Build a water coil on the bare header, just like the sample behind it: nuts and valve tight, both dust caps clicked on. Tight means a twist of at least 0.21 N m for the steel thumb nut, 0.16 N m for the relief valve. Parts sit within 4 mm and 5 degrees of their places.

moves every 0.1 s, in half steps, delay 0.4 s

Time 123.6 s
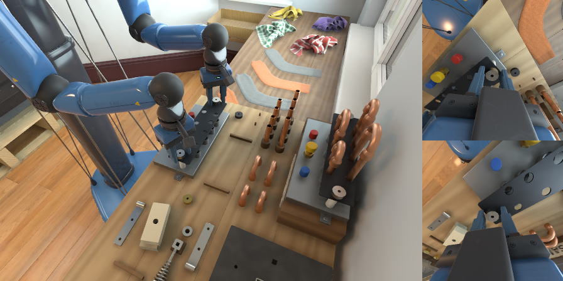C549 R472638358500600500572500569036e395591374 L499638417500600500595500531036e437591465

hold
hold
hold
L500500500
R500500502500524500500 L500500500500524500500
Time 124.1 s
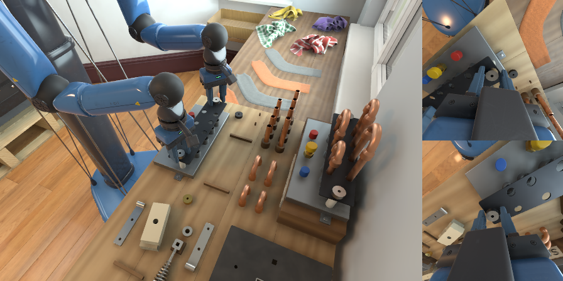C549 R472638358500600500569500572027e395591374 L499638417500600500593500536036e436591465

R500500502500566500500 L500500500500566500500
R500500502500594500500 L500500500500594500500
R500500502500602500500 L500500500500602500500
R500500502500604500500 L500500500500602500500
R500500502500604500500 L500500500500602500500
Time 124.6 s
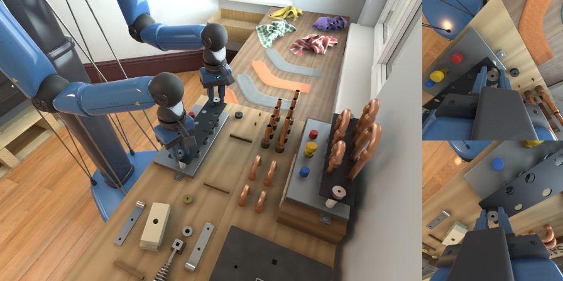C549 R472638358500600500578500562025e395591374 L499638417500600500598500522027e436591465

R500500502498604500500 L500500500500602500500
R502500502498604500500 L500500500500602500500
R502500502500604498500 L500500500500604500500
R502500502500604498500 L500500500500604500500
R502500500500604498500 L500500500500602500500
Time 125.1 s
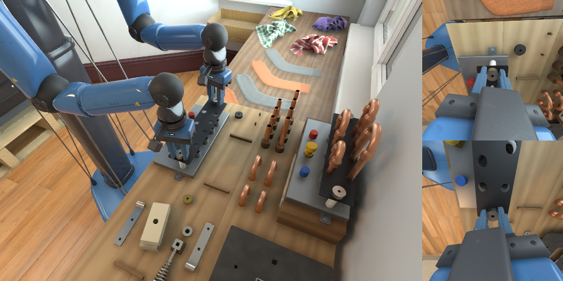C549 R472638358500600500596500471025e395591374 L499638417500600500573500432027e436591465

R502500500500604498500 L500500500500604500500
R502500500498604500500 L500500500500604500500
R502500500498604500500 L500500500500602500500
R502500500498604498500 L500500500500602500500
R502500500498604498500 L500500500500604498500
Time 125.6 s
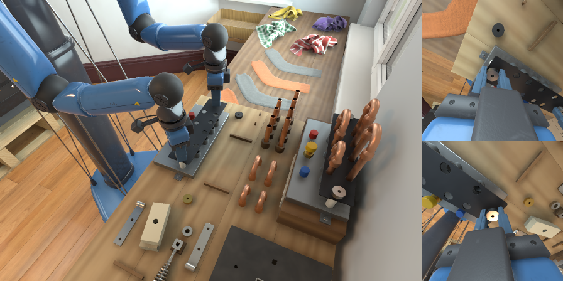C549 R472638358500600500529500404025e395591374 L499638417500600500484500401027e436591465

R502500500498602500500 L500500500500604498500
R502500500500602500500 L500500500500602500500
R502500500500604500500 L500500500500602500500
R502500500498604500500 L500502500500602500500
R500500500498602500500 L500502500500604500500
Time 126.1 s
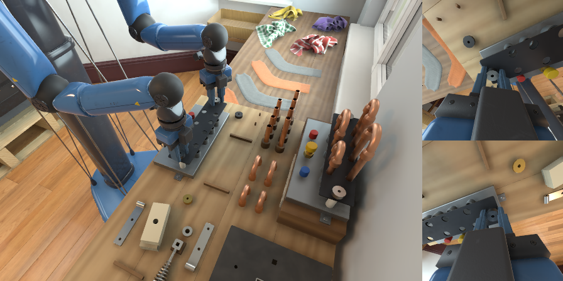C549 R472638358500600500436500423025e395591374 L499638417500600500409500458027e436591465

R500500500500602500500 L500502500500604500500
R500500500500604500500 L500502500500602500500
R500500500500604500500 L500502500500602498500
R500500500498602500500 L500502500500604498500
R500500500498602500500 L500502500500604500500
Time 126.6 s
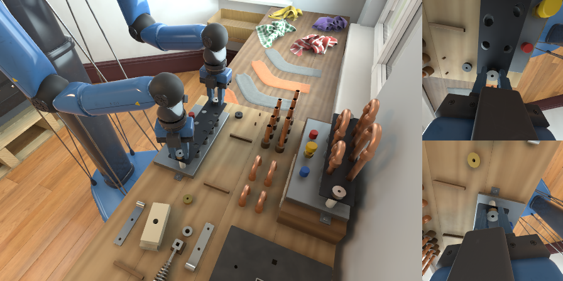C549 R472638358500600500401500510025e395591374 L499638417500600500415500553027e437591465

R500500500500604500500 L500502500500602500500
R500502500498604500500 L500502500500602500500
R500502500498580500500 L500502500500580500500
R500500500500538500500 L500502500500538500500
L500502500500510500500
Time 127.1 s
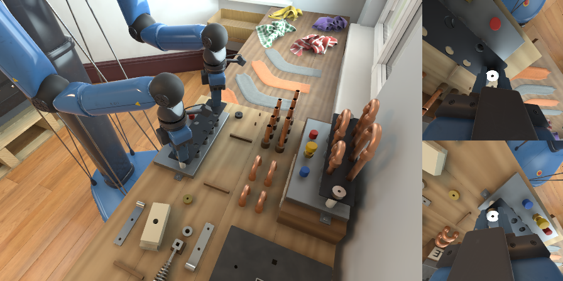C549 R472638358500600500453500588025e395591374 L499638417500600500496500600027e436591465

hold
hold
R500500500500500500514 L500502500500498500514
R500500500500500500511 L500502500500498500509
hold
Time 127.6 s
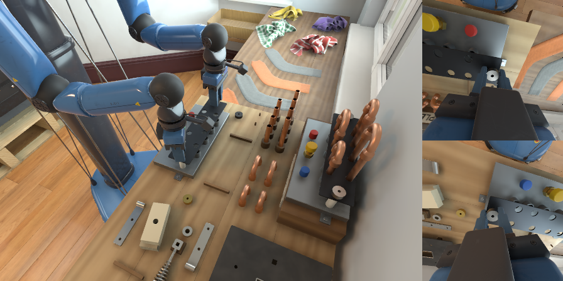C549 R472638358500600500498500600025e395591374 L499638417500600500542500591027e436591465

hold
hold
hold
R500500500498476500500 L500498500500476500500
R500500500500434500500 L500498500500436500500
R500500500500406500500 L500500500500408500500
